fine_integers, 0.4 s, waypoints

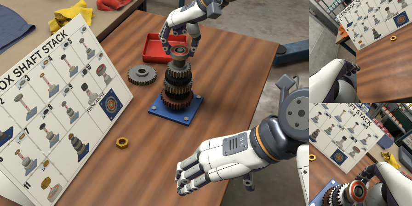R 651 -262 939, 0 0 -100, 99 -15 0, 43, tips 15 16 124, 24 75 126, 6 74 125, -10 41 57, -22 41 52. L 544 120 928, 0 0 -100, -100 0 0, 96, tips 15 12 123, 21 -106 124, 4 -106 125, -13 -107 122, -28 -104 102. Base. Camera 600 469 1435, 11 -72 -69, -99 -16 0
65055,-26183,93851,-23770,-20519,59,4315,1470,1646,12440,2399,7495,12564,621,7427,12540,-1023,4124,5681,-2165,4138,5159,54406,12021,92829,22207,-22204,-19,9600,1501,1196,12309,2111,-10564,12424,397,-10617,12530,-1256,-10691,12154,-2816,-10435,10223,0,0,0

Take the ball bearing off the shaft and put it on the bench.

64792,-26011,96623,-23787,-20534,30,2811,1796,5283,11321,2175,5565,12117,583,5699,11973,-1023,4323,5580,-2100,4065,5214,54292,12061,92896,22210,-22210,6,9600,1500,1196,12309,2112,-10564,12424,397,-10617,12530,-1257,-10692,12153,-2816,-10435,10223,-3,-3,0
